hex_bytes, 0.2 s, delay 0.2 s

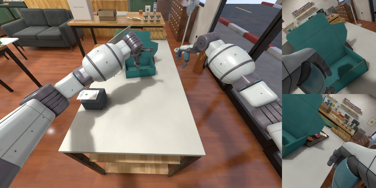R 300 448 745, -3 99 13, -25 -14 96, 69, tips 21 13 153, 30 103 155, 6 103 154. L -24 444 691, 2 100 10, 9 9 -99, 33, tips 22 -32 153, 30 -85 154, 6 -86 154. Base. Head 0 47. Camera 1372, 0 73 68, 100 0 0

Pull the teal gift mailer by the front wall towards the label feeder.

8008008008008008006A380080080080080080080080080080A7F7803800800800C8F80283D8148007EA81480080380D800800800800800
